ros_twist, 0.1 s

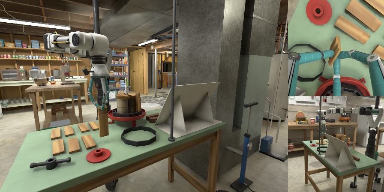R 564 -573 172, 0 0 -100, -90 45 0, 3, tips 0 -11 198, 4 5 198, -4 5 197. Base. Camera 1053 -1045 342, -47 86 -18, 88 48 -1

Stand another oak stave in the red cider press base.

twist: {linear: {x: 0.000, y: 0.000, z: 0.000}, angular: {x: 0.00, y: 0.00, z: 0.00}}
gripper: {position: 0.017}
thumb: {thumb_x: 0.000, thumb_y: 0.000, thumb_z: 0.000}
index: {index_x: 0.000, index_y: 0.000, index_z: 0.000}
middle: {middle_x: 0.000, middle_y: 0.000, middle_z: 0.000}
cmd_vel: {linear: {x: 0.000, y: 0.000}, angular: {z: 0.00}}
